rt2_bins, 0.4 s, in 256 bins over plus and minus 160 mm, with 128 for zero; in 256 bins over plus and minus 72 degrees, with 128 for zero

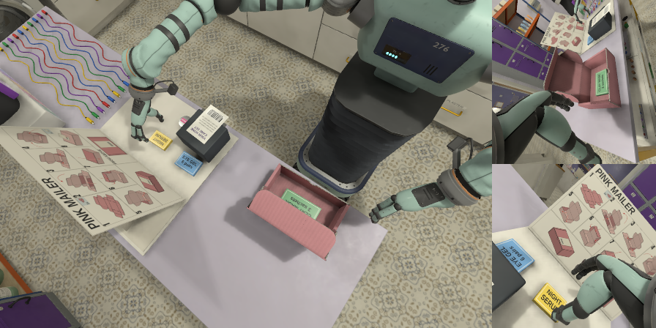R 633 -499 952, 0 1 -100, 100 5 0, 63, tips 13 1 104, 18 77 106, 3 77 105. L 470 150 1035, 12 16 -98, -76 65 2, 81, tips 13 11 103, 18 -89 104, 3 -90 105. Base. Camera 698 -23 1591, -21 -26 -94, -61 79 -9

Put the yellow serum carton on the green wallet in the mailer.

0 132 117 112 128 128 128 55 128 128 128 128 128 128 128 128 128 128 128 128 128 128 128 0 128 128 128 128 128 128 128 128 128 128 128 128
